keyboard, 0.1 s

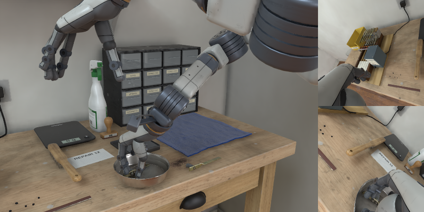R -62 368 669, 0 100 0, -78 0 63, 23, tips 15 30 124, 24 63 126, 7 74 129, -10 40 66, -21 39 59. L -126 93 517, 0 100 0, 98 0 -21, 96, tips 15 12 123, 21 -106 124, 4 -106 125, -13 -107 122, -28 -104 102. Camera 414, 0 28 96, 100 -1 0

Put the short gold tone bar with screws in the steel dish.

R> r12 middle -1 -4 -1
